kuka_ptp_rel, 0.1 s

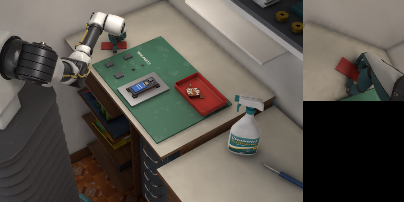R joints 38 -7 59 7 -62 -21, 636 -127 889, 0 0 -100, 93 37 0, 33, tips 15 14 109, 15 80 110, 6 44 74, -10 40 66, -21 39 59. Torso joints 442. Base. Camera -760 -795 2172, 64 23 -73, 33 -94 -1

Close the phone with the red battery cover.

GRIP(25.3)
